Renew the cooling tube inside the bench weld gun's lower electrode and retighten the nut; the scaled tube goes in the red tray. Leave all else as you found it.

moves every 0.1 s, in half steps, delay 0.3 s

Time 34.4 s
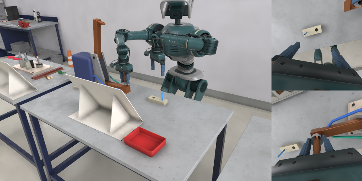C526 R473649585500600500412500547038e466589660 L524632579500600500458500591110e589583540

R502494502
hold
R502494502502508500514
R502496502500544500508
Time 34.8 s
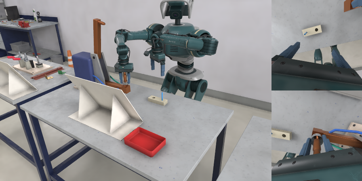C526 R473649585500600499402500520038e466589660 L524632579500600500458500591110e589583540

R502498502500586500500
R500504500500606500500
R500506498500610500500
R500504500500612500500
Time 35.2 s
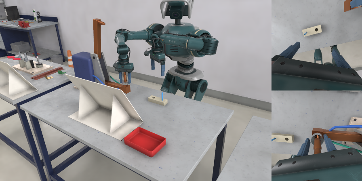C526 R473649585500600500413500550052e466589660 L525632579500600500458500591110e589583540

R500502502500610498500e502488500
R500500500500610498500
R500498500500610500500
R500500500500610500500
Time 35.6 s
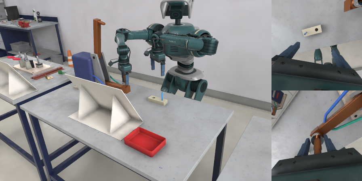C526 R473650585500600500477500597046e467587660 L525632579500600500458500591110e589583540

R500500500500610500500
R500500500500610500500
R500500500500610500500
R500500500500610500500e506484499
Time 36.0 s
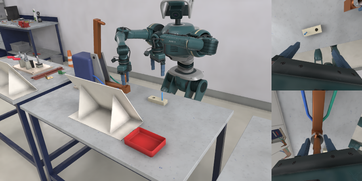C526 R473650585500600500555500583046e468585660 L525632579500600500458500591110e589583540

R500500500500610500500
R500500500500610500500
R500500500498610500500
R500500500500610500500
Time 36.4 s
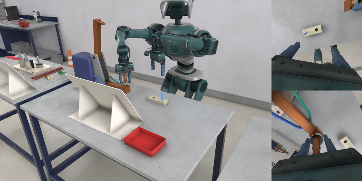C526 R473650585500600500599500517046e469582659 L525632579500600500458500591110e589583540

R500498500500610500500
R500498500500610500500e510478498
R500500500500610500500
R500500500500610500500
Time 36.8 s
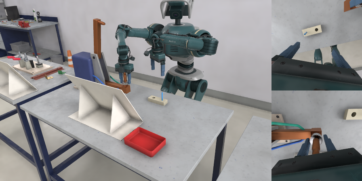C526 R473650585500600500580500440046e470580659 L525632579500600500458500591110e589583540

R500500500500610500500
R500500500500610500500
R500500500500610500500
R500500500500610500500
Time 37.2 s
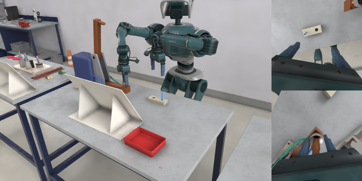C526 R473650585500600500511500401046e472576658 L524632579500600500458500591110e589583540

R500500500500610500500
R500500500500612500500
R500500500500602500500
R500498500500564500500
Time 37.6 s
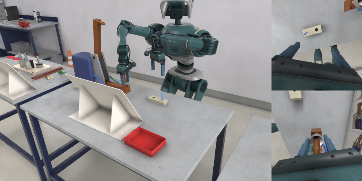C526 R473650585500600500435500424046e474573657 L525632579500600500458500591110e589583540

R500500500
hold
hold
R500500500500454500460e497502503
